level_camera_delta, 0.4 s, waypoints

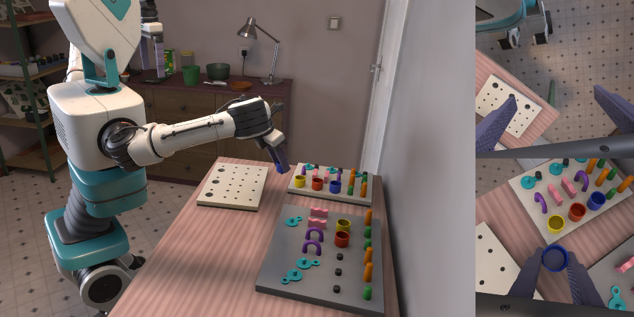R 152 620 1179, 39 89 23, 52 0 -85, 39. L -304 341 1386, 0 100 0, -56 0 83, 128. Camera 1555, 0 45 89, 100 0 0

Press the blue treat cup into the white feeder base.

R430508564500494501461 L500500500500500500500
